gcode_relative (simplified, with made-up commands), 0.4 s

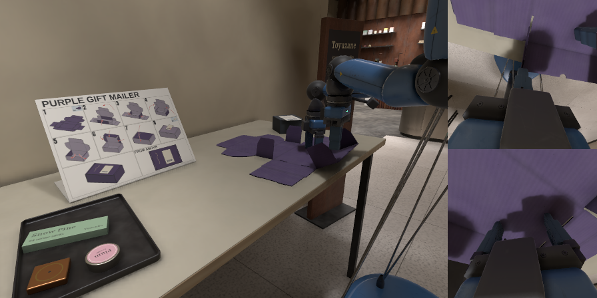R 437 -93 15, 0 0 -100, 72 -70 0, 89. L 298 50 92, -1 0 -100, 10 -99 0, 0. Base. Camera -6 816 335, 69 -66 -31, -70 -71 -3

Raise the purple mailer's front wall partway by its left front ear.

T1 G91 G1 X0.0 Y0.0 Z0.0 A0.0 B0.0 C0.0 S89.5
T2 G91 G1 X47.5 Y5.0 Z2.9 A0.0 B0.0 C0.0 S0.1
M100 (base) 0.3 0.2 0.0
